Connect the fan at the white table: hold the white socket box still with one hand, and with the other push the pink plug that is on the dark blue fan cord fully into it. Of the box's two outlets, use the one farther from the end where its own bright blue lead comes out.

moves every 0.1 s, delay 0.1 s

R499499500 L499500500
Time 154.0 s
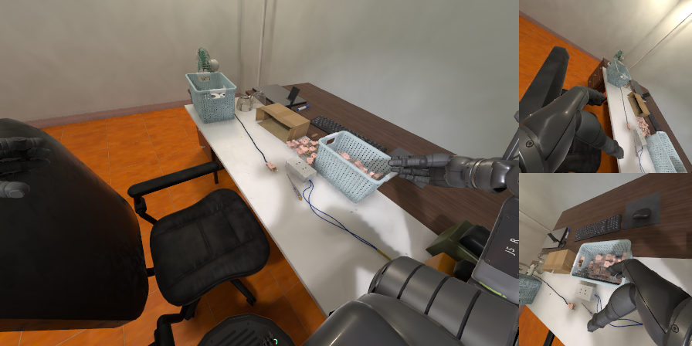C545 R599568341426545551567542561096t515488623i521606624m504606625r487607622l472604602e617603259 L433543293578531554560484422096t515512623i521394624m504394625r487393622l472396602e384590210

hold
R497499501
R495500503500499500500
R493501506500498501500
R490501508500498501500e498502510
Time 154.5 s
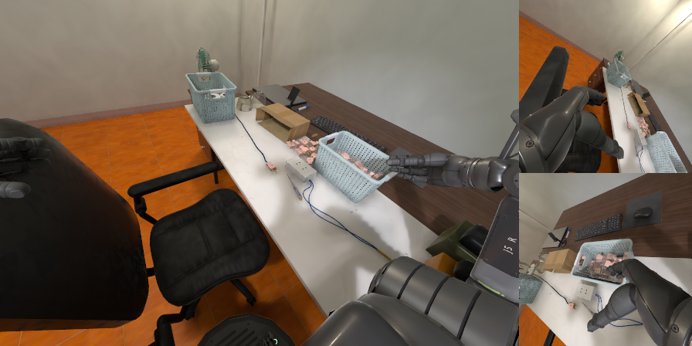C545 R597569342425544550566542562096t515488623i521606624m504606625r487607622l472604602e617603259 L433543293578531554560484422096t515512623i521394624m504394625r487393622l472396602e384590211

R486501510500497501500e497503513
R483502512500496502500e496503514
R481502513500496502500e497501513
R478501515500496502500e496502517
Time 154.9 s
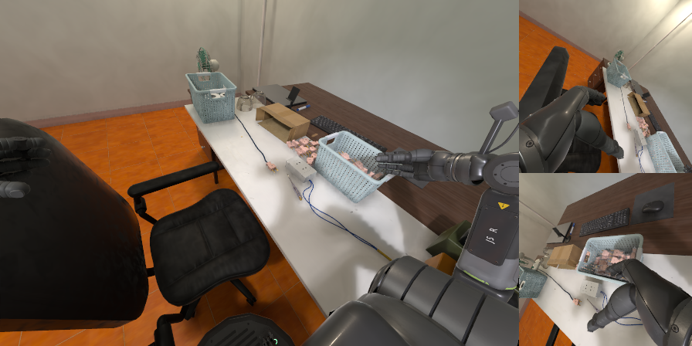C545 R590570347422542546562544565096t515488623i521606624m504606625r487607622l472604602e615605265 L433543293578531554560484422096t515512623i521394624m504394625r487393622l472396602e384590210

R475501516500495502500e496501520
R473501517500494501500e495501521
R469500517500494501500e495500522
R466499517500493501500e494498524
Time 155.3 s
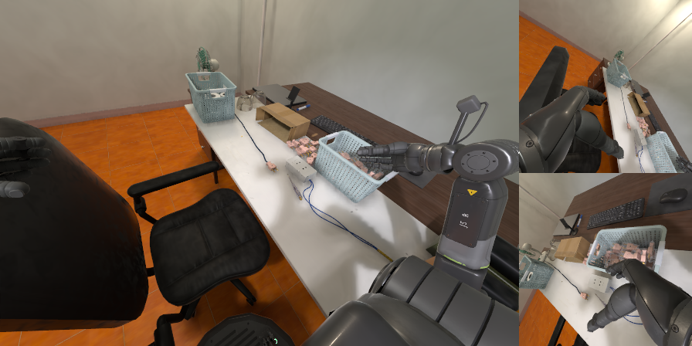C545 R578570354417540539555545570096t515488623i521606624m504606625r487607622l472604602e613605274 L433543293578531554560484422096t515512623i521394624m504394625r487393622l472396602e384589210

R464499516500493501500e493498525
R463497515500493500500e493496526 L499499499
R461497515500493499500e493495526
R459496514501493499500e493493527
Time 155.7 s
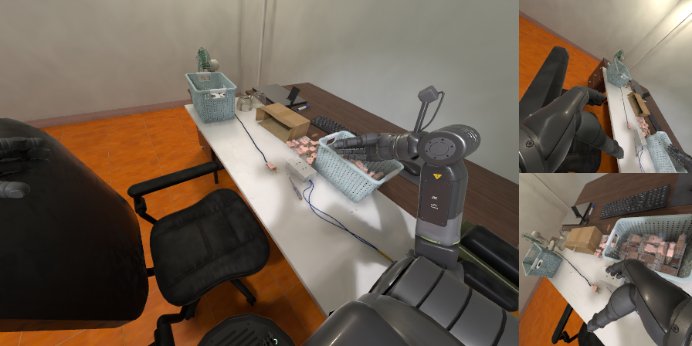C545 R562570360413541529547546576096t515488623i521606624m504606625r487607622l472604602e610604285 L433543293578531554560484422096t515512623i521394624m504394625r487393622l472396602e384590210

R458496512501493498500e493492527
R458496510501493497500e493490527
R459495509502494496500e493487526
R460496507502494496500e493486524
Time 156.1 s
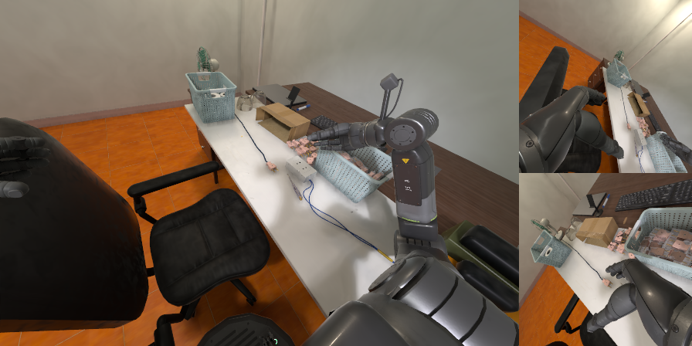C545 R544569365413544521541543581096t515488623i521606624m504606625r487607622l472604602e608599296 L433543293578531554560484422096t515512623i521394624m504394625r487393622l472396602e384589210

R462496505502494495500e494485523
R463497504502495494500e494483523
R465499503502496494500e495482521
R469500502503497494500e496481519
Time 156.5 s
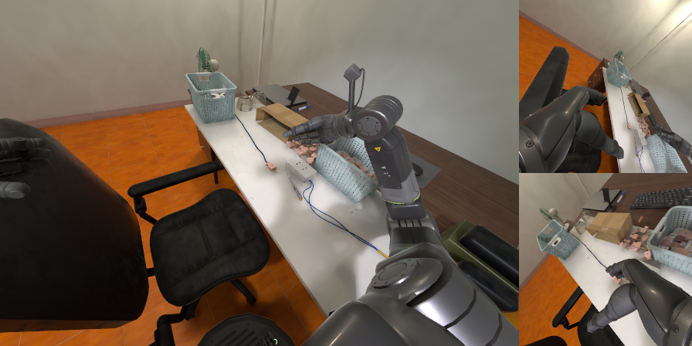C545 R527569367416552515538536585096t515488623i521606624m504606625r487607622l472604602e605591307 L433543293578531554560484422096t515512623i521394624m504394625r487393622l472396602e384589210

R473502502503497493500e497480517
R477503502503498492500e498478515
R481504503503499492500e499477513
R485506503503500492500e501477510
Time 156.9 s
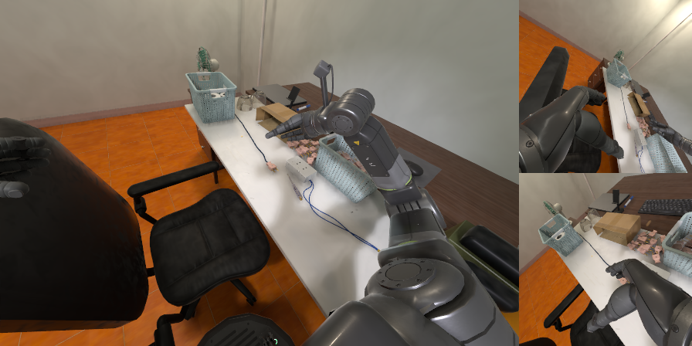C545 R518571369421560516539529587096t515488623i521606624m504606625r487607622l472604602e604582313 L433543293578531554560484422096t515512623i521394624m504394625r487393622l472396602e384589210

R490507503503501492500e502478508
R495508504503501492500e503478505
R498509505503502492500e504479504
R503509506503503492500e505479502
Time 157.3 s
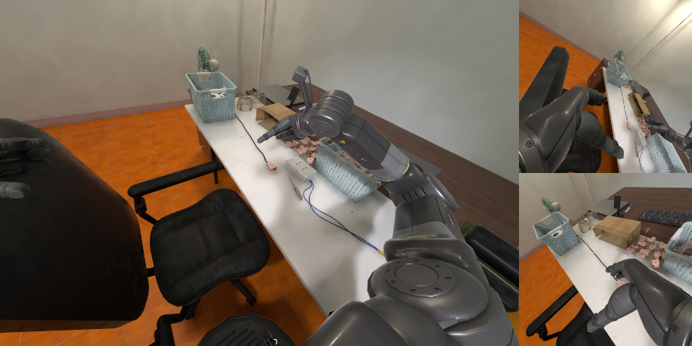C545 R516575371430568520544520588096t515488623i521606624m504606625r487607622l472604602e605572316 L433543293578531554560484422096t515512623i521394624m504394625r487393622l472396602e384590210

R506511506503504493500e506480500
R509511506503504493500e507481498
R512511506502504493500e507483497
R515510507502505494500e507485496
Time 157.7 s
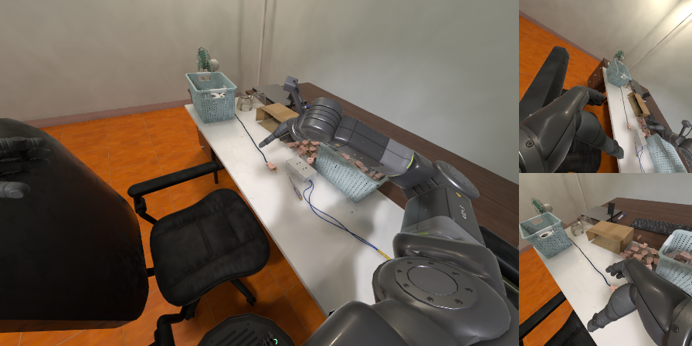C545 R520581375439575526551512585096t515488623i521606624m504606625r487607622l472604602e608564316 L433543293578531554560484422096t515512623i521394624m504394625r487393622l472396602e384590210

R517511506502505495500e508487494
R518511506502505495500e507488494
R519510505501505495500e507489494
R520510504501505496500e507491493
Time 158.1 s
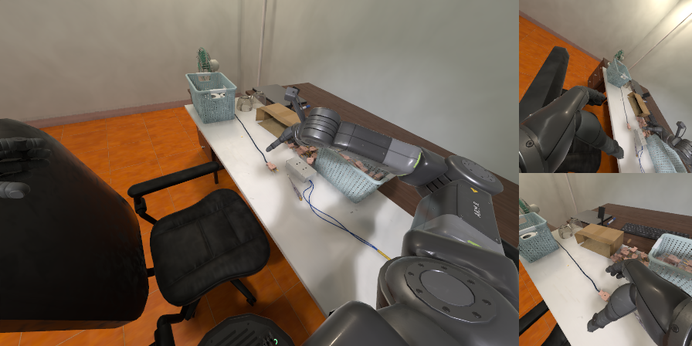C545 R528586378447578532558505581096t515488623i521606624m504606625r487607622l472604602e611559313 L433543293578531554560484422096t515512623i521394624m504394625r487393622l472396602e384590210

R520511504501505496500e507492493
R519510503501505497500e507493493
R518509502500504498500e506495493
R517509501500504498500e506497493
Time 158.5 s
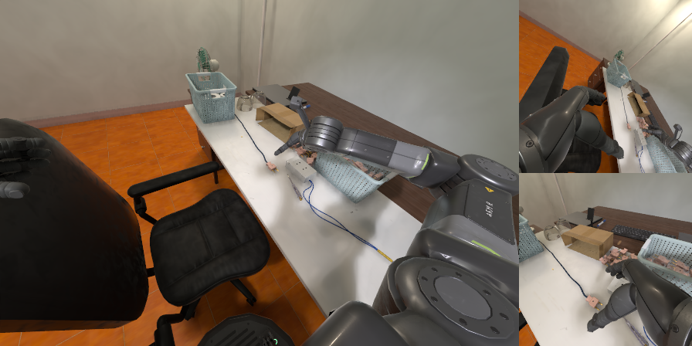C545 R536591380453580536563502577096t515488623i521606624m504606625r487607622l472604602e614556310 L433543293578531554560484422096t515512623i521394624m504394625r487393622l472396602e384589210

R516508501500504498500e505497494
R514507500500504498500
R512506500500503498500
R511506500500502499500
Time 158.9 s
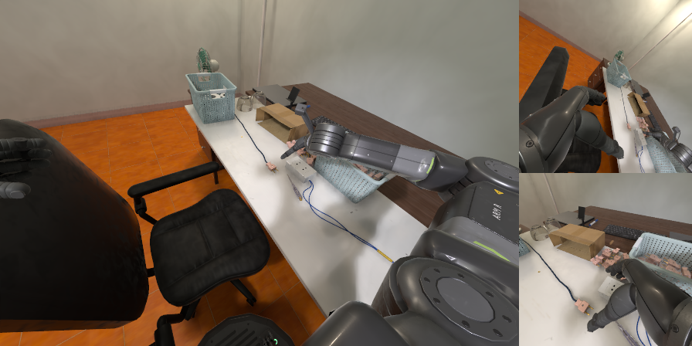C545 R542595381457581539567500574096t515488623i521606624m504606625r487607622l472604602e616555307 L433543293578531554560484422096t515512623i521394624m504394625r487393622l472396602e384590210

R509505499500502499500
R507503499500502499500
R504501499
R503500499500501500500
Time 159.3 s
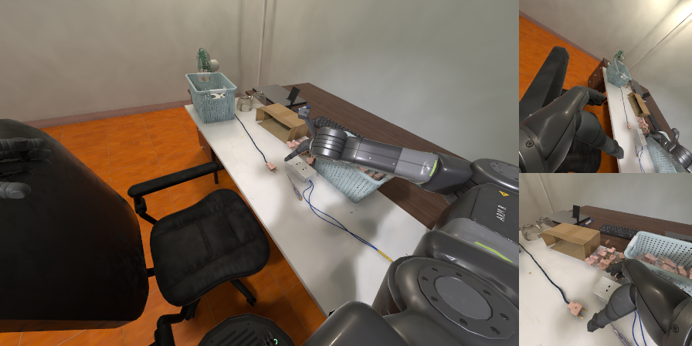C545 R546597381459582540569500572096t515488623i521606624m504606625r487607622l472604602e617555306 L433543293578531554560484422096t515512623i521394624m504394625r487393622l472396602e384590210

hold
hold
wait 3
R499497499
R499497498
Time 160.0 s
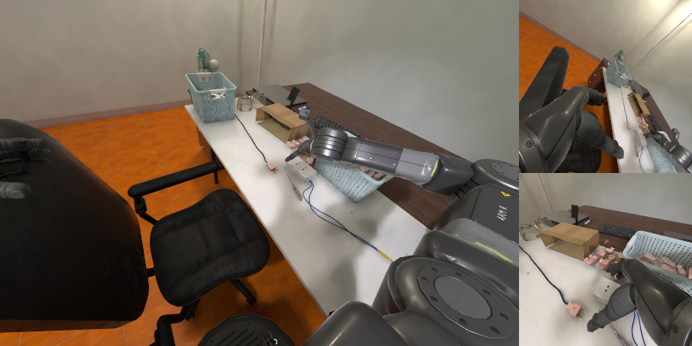C545 R546597381459582540570500572096t515488623i521606624m504606625r487607622l472604602e617555306 L433543293578531554560484422096t515512623i521394624m504394625r487393622l472396602e384590210

hold
hold
R502502502500501500500t500501501i500499501m500498500r500498500l500499501
R504507506500503500500i500499500m500499500r500495500l500497502
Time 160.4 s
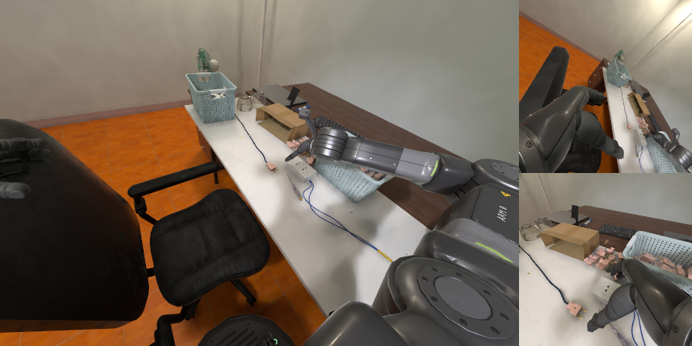C545 R546597381459582540570500571096t515488623i521605624m504606625r487606622l472604602e617555306 L433543293578531554560484422096t515512623i521394624m504394625r487393622l472396602e384590210

R507515511500506500500t500507502i500496501m500498500
R509521515500507500500t500503501m500498500r500499500l500499500
R511524516500508500500m500496500r500499500l500499501
R510525514500507500500
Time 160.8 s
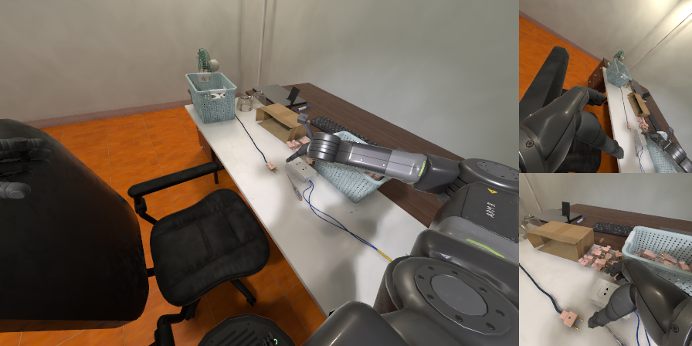C545 R550606387463582544577500564095t515493624i521602625m504603625r488603622l472600605e615557309 L433543293578531554560484422096t515512623i521394624m504394625r487393622l472396602e384590210

R507525510501505500500r500499500
R505523505501503500500t500503500i500497500m500498500r500498500l500498501
R503520502t500508500i500491500m500492500r500492500l500494503
R501517500t500512500i500488500m500488500r500488500l501493503
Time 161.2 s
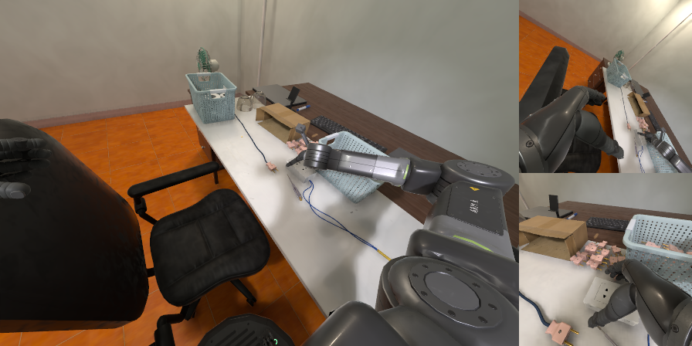C545 R553617391465582546580500560087t515496625i521597626m504599625r488599622l472599605e613560311 L433543293578531554560484422096t515512623i521394624m504394625r487393622l472396602e384590210

R501511499t500511500i500489500m500488500r500488500l501492503
R500506499t500502500i500499500m500499500r500494500l500501500
Rt500509500i500495500m500497500r500496500l500495502
Rt500510500i500495500r500496500
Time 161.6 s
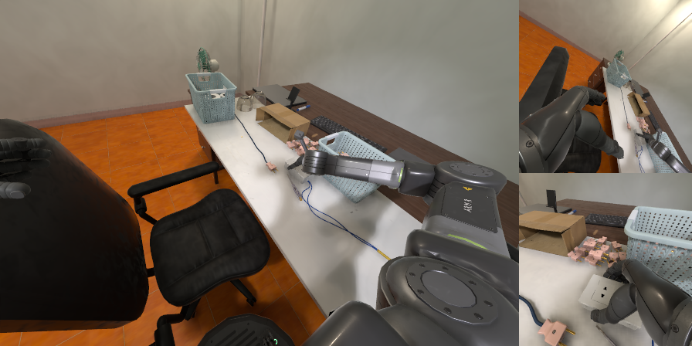C545 R553621391465582546580500560071t515504625i521589626m504591625r488588622l472594607e612561312 L433543293578531554560484422096t515512623i521394624m504394625r487393622l472396602e384590210

Rt500511500i500494500m500496500r500496500l500495502
Rt500512500i500493500m500497500r500496500l500501500
Rt499514500i500493500m500497500r500499500l500501500
Rt499515499i500492500r500499500
Rt499516499m500497500l500499500
R499496499t500517499i500491500r500498500l500498501 L500498497
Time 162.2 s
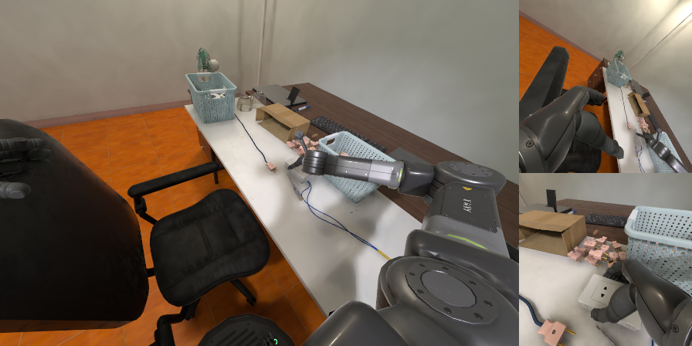C545 R553621391465582546580500560066t516507625i521587625m504587625r488586622l473592608e612561312 L433543293578531554560484422096t515512623i521394624m504394625r487393622l472396602e384590210

R497492498t500518499i500490500m500496500l500497501 L500496495500501501500
R494484497500499500500t500519499i500489500 L500493492500502502500
R491477496500498500500t500520498m500495499l500499500 L499490490500502503500
R489470495500497500500 L499488487499503504500
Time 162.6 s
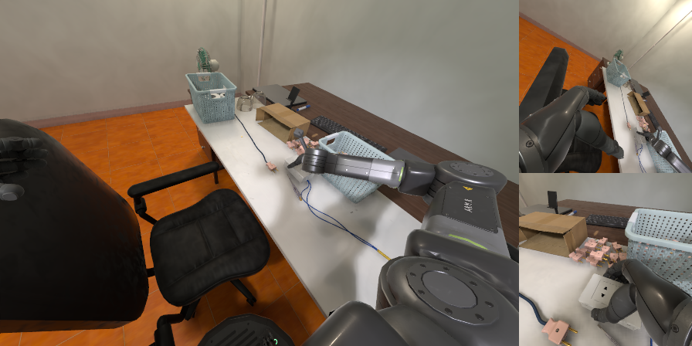C545 R551616391465582546579500561065t515507625i521587625m504587626r487586622l472590609e612560311 L433541291579532552559485421096t515512623i521394624m504394625r487393622l472396602e383587210

R487465494500495500500t500519499m500496499 L500486486499503505500
R484466493500492500500t500518499l500499500 L500486486499503504500
R482472492500489499500t500516499i500490500l500497501 L500486486499503504500
R480480490500486499500 L500486486500504505500
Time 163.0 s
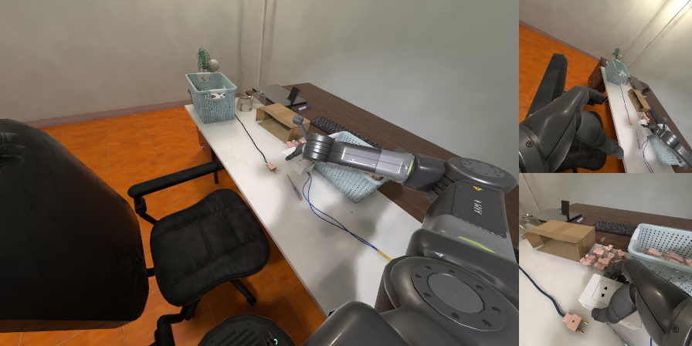C545 R545603388461582542573500568065t515507625i521587625m504587625r487586622l473589609e613558311 L433536286579538549557487419096t515512623i521394624m504394625r487393622l472396602e380581210

R477488488500484500500i500491500 L500486485500504505500
R476493488500483501500t500516499l500499500 L500486485499503504500
R475497487500482501500 L500486486499503504500
R475498487500481500500 L500486486499504505500
